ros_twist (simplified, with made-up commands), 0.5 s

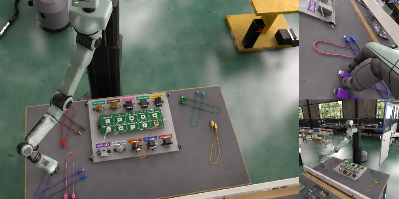R 706 -75 820, 0 0 -100, 22 97 0, 4, tips 19 41 149, 21 74 150, 8 52 83, -14 49 75. Base. Camera 1152 475 2754, -48 -4 -87, -22 97 8

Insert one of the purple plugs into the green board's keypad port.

twist: {linear: {x: 0.003, y: -0.003, z: -0.001}, angular: {x: 0.15, y: 0.37, z: -0.66}}
gripper: {position: 0.000}
thumb: {thumb_x: 0.000, thumb_y: 0.000, thumb_z: 0.000}
index: {index_x: 0.000, index_y: 0.000, index_z: 0.000}
middle: {middle_x: 0.000, middle_y: 0.000, middle_z: 0.000}
ring: {ring_x: 0.000, ring_y: 0.000, ring_z: 0.000}
cmd_vel: {linear: {x: 0.000, y: 0.000}, angular: {z: 0.000}}
